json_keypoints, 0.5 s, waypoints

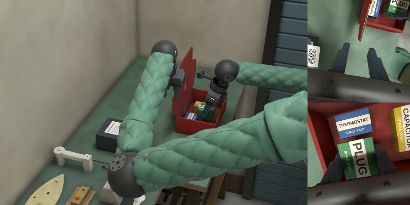R 651 -285 882, 32 7 -95, 24 -97 1, 54. L 717 -119 1024, 5 -30 -95, -97 -25 3, 34. Camera -6 1067 1902, 47 -69 -55, -83 -56 0
{"right": {"points": [613.2, -293.2, 995.3, 642.3, -248.9, 881.5, 659.8, -320.9, 882.0]}, "left": {"points": [710.9, -83.1, 1138.3, 690.8, -125.8, 1024.7, 743.4, -112.4, 1023.3]}}

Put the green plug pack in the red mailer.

{"right": {"points": [613.7, -294.0, 941.8, 642.8, -250.2, 828.1, 660.3, -319.8, 828.4]}, "left": {"points": [710.9, -83.5, 1138.4, 690.8, -126.2, 1024.8, 743.4, -112.9, 1023.4]}}
